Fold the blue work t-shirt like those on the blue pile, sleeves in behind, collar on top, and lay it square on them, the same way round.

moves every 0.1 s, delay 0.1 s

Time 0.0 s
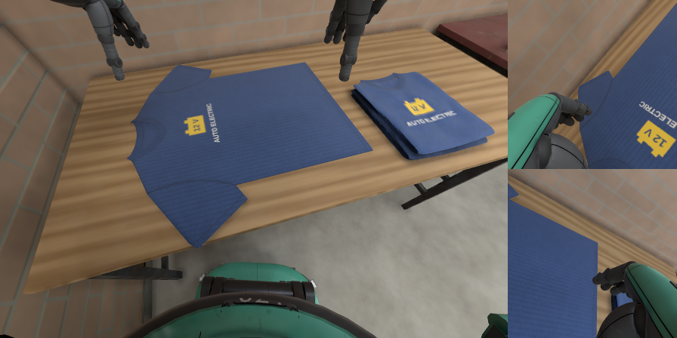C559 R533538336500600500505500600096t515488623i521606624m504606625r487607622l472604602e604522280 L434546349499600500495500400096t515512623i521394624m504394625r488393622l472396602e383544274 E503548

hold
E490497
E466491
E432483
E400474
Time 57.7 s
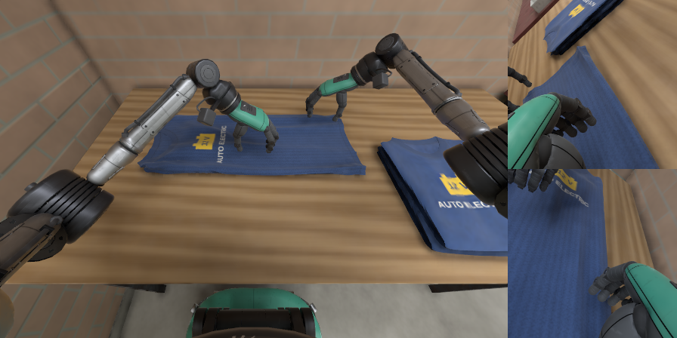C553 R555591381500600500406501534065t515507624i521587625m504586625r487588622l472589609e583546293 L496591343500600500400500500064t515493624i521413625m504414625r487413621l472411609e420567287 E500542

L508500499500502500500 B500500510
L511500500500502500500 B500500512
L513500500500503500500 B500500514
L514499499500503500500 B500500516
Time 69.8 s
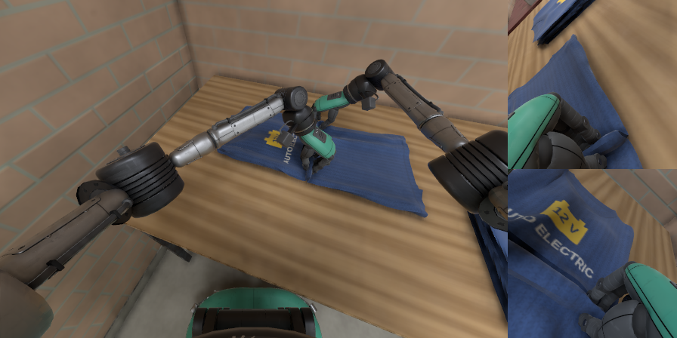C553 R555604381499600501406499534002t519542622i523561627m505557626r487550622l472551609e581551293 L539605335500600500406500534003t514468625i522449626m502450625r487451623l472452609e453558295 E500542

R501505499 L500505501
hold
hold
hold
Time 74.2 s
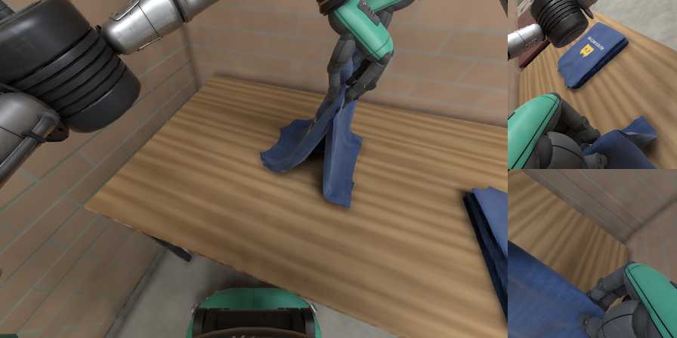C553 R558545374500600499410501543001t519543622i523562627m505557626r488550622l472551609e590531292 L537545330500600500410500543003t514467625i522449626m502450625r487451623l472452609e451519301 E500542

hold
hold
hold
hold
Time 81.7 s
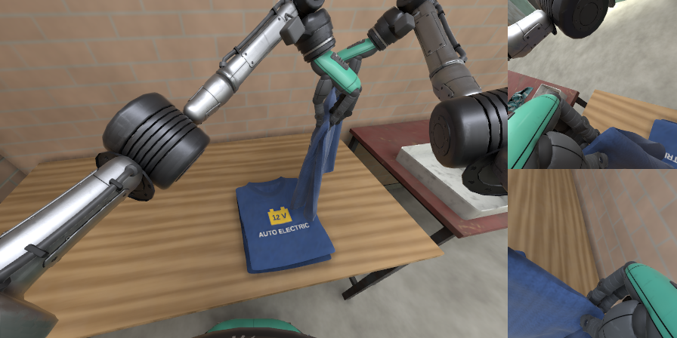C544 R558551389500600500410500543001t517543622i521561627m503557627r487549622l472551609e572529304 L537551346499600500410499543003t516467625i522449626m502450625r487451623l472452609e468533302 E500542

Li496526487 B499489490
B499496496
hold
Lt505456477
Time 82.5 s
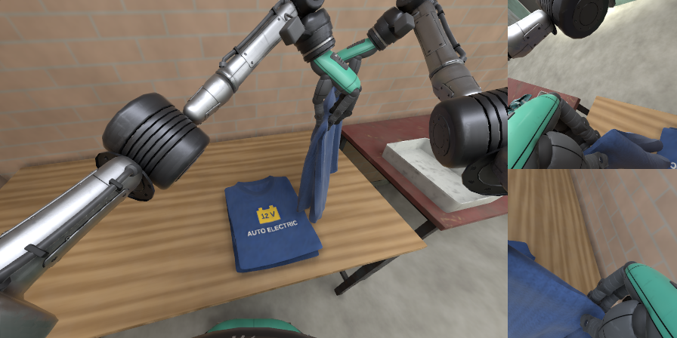C544 R558551389500600500410501543001t517543622i521561627m503557627r487549622l472551609e572529304 L537550346500600500410500543003t516467625i521449626m502450625r487451623l472452609e467533302 E500542

hold
hold
hold
hold
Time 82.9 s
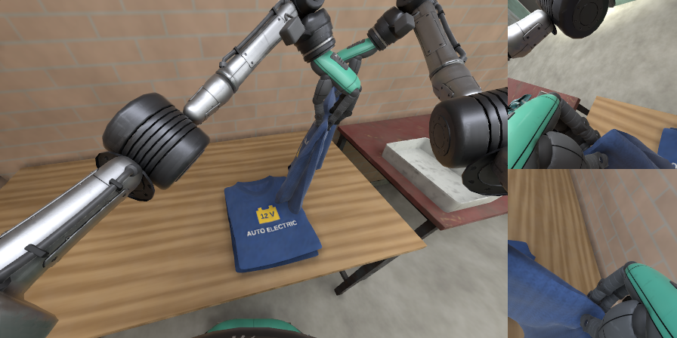C544 R558551389500600500410501543001t517543622i521561627m503557627r487549622l472551609e572529304 L537550346500600500410500543003t516467625i521449626m502450625r487451622l472452609e467533302 E500542

hold
hold
hold
hold
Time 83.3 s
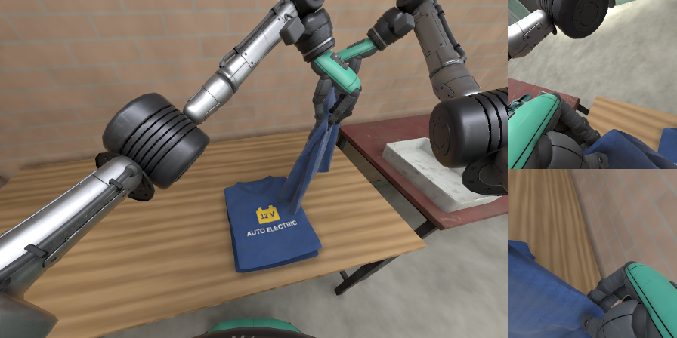C544 R558551389500600500410500543001t517543622i521561627m503557627r487549622l472551609e571528304 L537550346499600500410500543003t516467625i521449626m502450625r487451623l472452609e467533302 E500542

hold
hold
hold
hold
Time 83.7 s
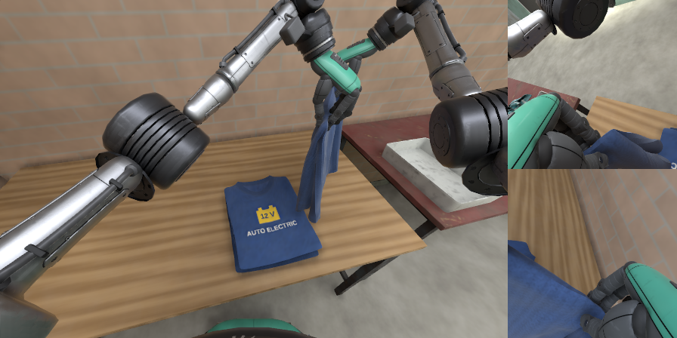C544 R558551389500600500410501543001t517543622i521561627m503557627r487549622l472551609e572529304 L537550346499600500410500543003t516467625i521449626m502450625r487451623l472452609e467533302 E500542

hold
hold
hold
hold
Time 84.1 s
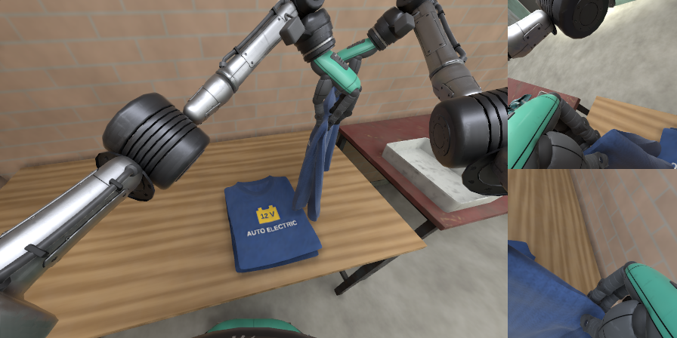C544 R558551389500600500410501543001t517543622i521561627m503557627r487549622l472551609e572529304 L537550346499600500410500543003t516467625i521449626m502450625r487451622l472452609e467533302 E500542

hold
hold
hold
hold
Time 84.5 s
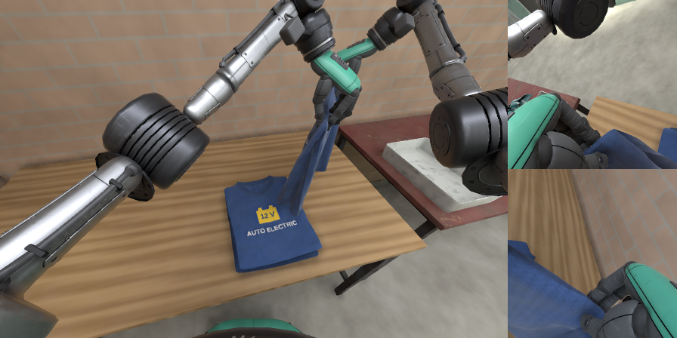C544 R558551389500600500410501543001t517543622i521561627m503557627r487549622l472551609e572529304 L537550346499600500410500543003t516467625i521449626m502450625r487451623l472452609e467533302 E500542

hold
hold
hold
hold
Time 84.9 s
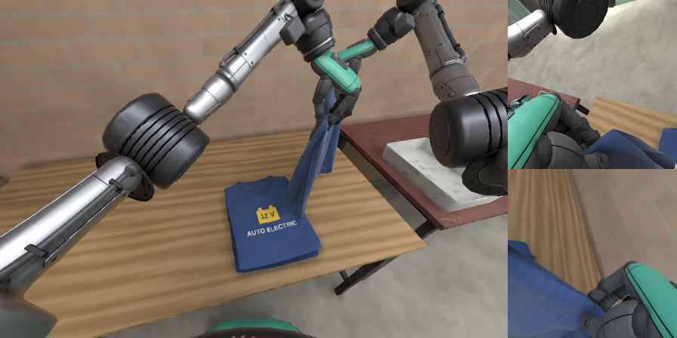C544 R558551389500600500410501543001t517543622i521561627m503557627r487549622l472551609e571529304 L537550346499600500410500543003t516467625i521449626m502450625r487451623l472452609e467533302 E500542

hold
hold
hold
hold
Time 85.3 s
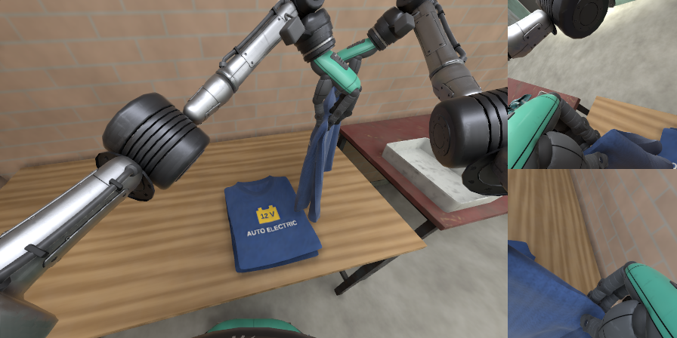C544 R558551389500600500410501543001t517543622i521561627m503557627r487549622l472551609e571529304 L537550346499600500410500543003t516467625i521449626m502450625r487451623l472452609e467533302 E500542

hold
hold
hold
hold
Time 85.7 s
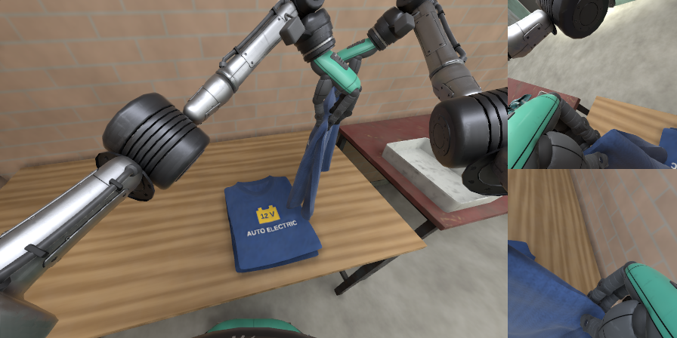C544 R558551389500600500410501543001t517543622i521561627m503557627r487549622l472551609e572529304 L537550346499600500410500543003t516467625i521449626m502450625r487451623l472452609e467533302 E500542

hold
hold
hold
hold
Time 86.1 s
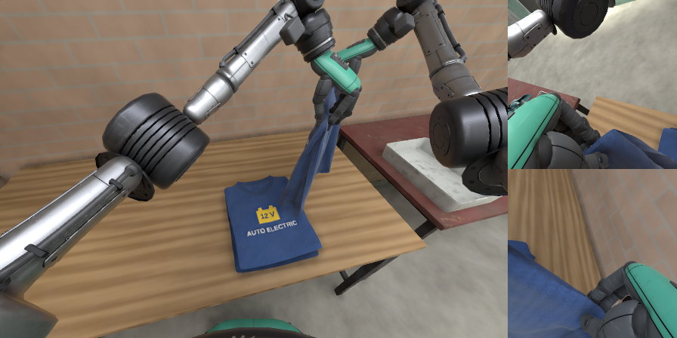C544 R558551389500600500410501543001t517543622i521561627m503557627r487549622l472551609e572529304 L537550346499600500410500543003t516467625i521449626m502450625r487451623l472452609e467533302 E500542

hold
hold
hold
hold
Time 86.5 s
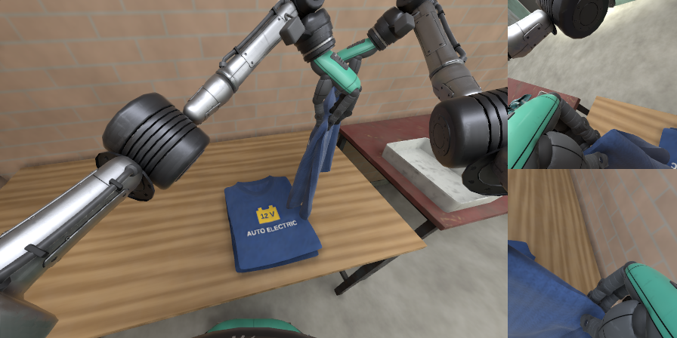C544 R558551389500600500410501543001t517543622i521561627m503557627r487549622l472551609e572529304 L537550346499600500410500543003t516467625i521449626m502450625r487451623l472452609e467533302 E500542

hold
hold
hold
hold
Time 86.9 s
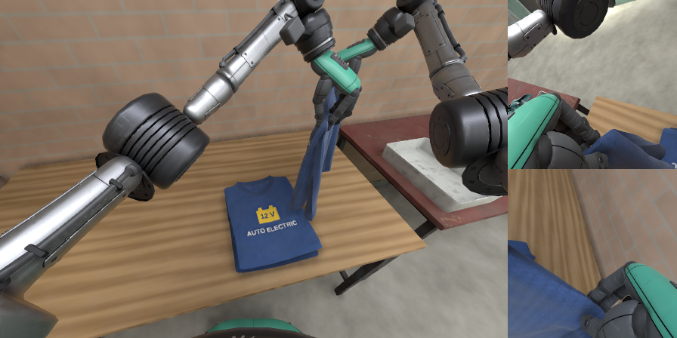C544 R558551389500600500410501543001t517543622i521561627m503557627r487549622l472551609e571529304 L537550346499600500410500543003t516467625i521449626m502450625r487451623l472452609e467533302 E500542

hold
hold
hold
hold
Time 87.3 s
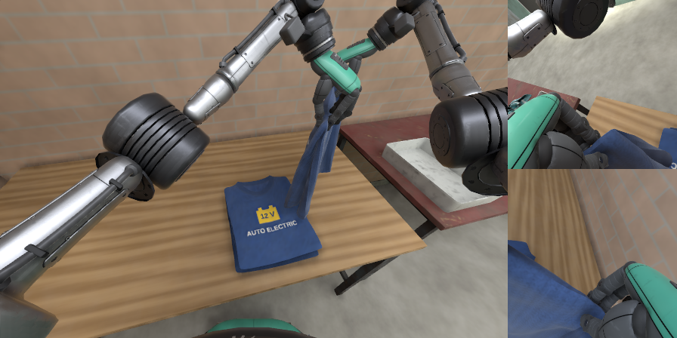C544 R558551389500600500410501543001t517543622i521561627m503557627r487549622l472551609e572529304 L537550346499600500410500543003t516467625i521449626m502450625r487451623l472452609e467533302 E500542

hold
hold
hold
hold
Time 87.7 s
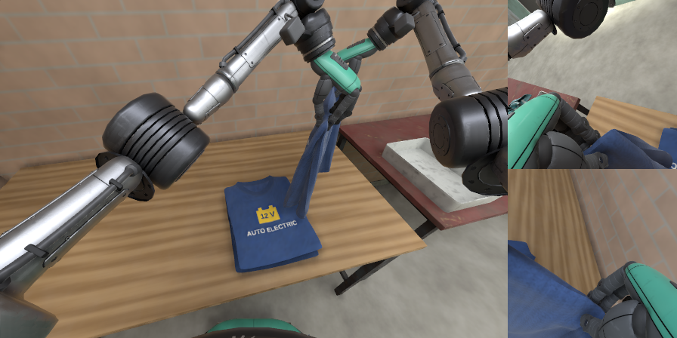C544 R558551389500600500410501543001t517543622i521561627m503557627r487549622l472551609e572529304 L537550346499600500410500543003t516467625i521449626m502450625r487451623l472452609e467533302 E500542

hold
hold
hold
hold
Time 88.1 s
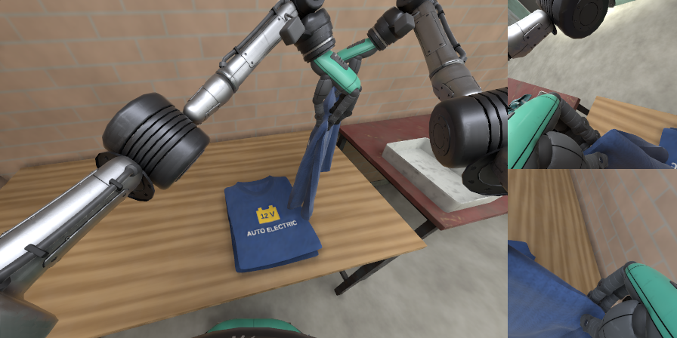C544 R558551389500600500410501543001t517543622i521561627m503557627r487549622l472551609e571529304 L537550346499600500410500543003t516467625i521449626m502450625r487451623l472452609e467533302 E500542

hold
hold
hold
hold
hold
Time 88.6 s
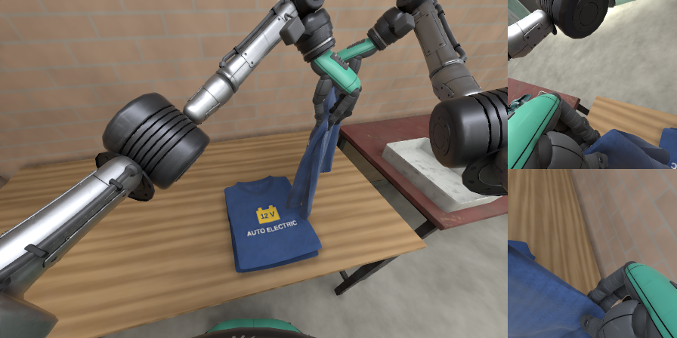C544 R558551389500600500410501543001t517543622i521561627m503557627r487549622l472551609e572529304 L537550346499600500410500543003t516467625i521449626m502450625r487451623l472452609e467533302 E500542

hold
hold
hold
hold
hold
